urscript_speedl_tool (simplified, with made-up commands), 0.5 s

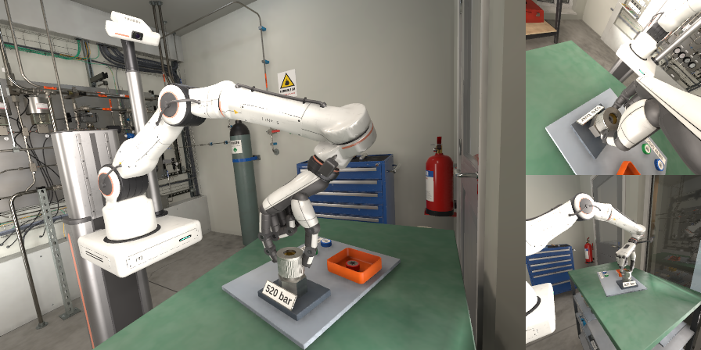R 32 259 527, 0 100 -1, -89 0 45, 32, tips 23 30 177, 22 101 178, 9 64 89, -14 61 79, -31 60 72. Base. Camera 364, -1 14 99, 99 10 0

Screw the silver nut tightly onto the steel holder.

speedl(in_tool([-0.001, 0.000, 0.001, 0.00, 0.01, 0.60]), a=5)
rq_move(223)
set_thumb([-0.002, 0.001, 0.000])
set_index([0.000, 0.000, 0.000])
set_middle([0.000, 0.000, 0.000])
set_ring([0.000, 0.000, 0.000])
set_little([0.000, 0.000, 0.000])
set_base([0.000, 0.000, 0.000])
